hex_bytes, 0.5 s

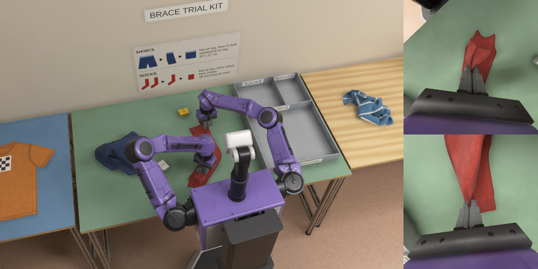R 41 1702 1333, 0 100 -1, -94 0 -34, 5. L 32 1701 1064, 0 100 -1, -87 1 49, 6. Base. Camera 1770, 1 80 60, 100 -1 0

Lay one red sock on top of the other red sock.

7BA8CF929800800800FAC8758BC931800800800EB6800800800
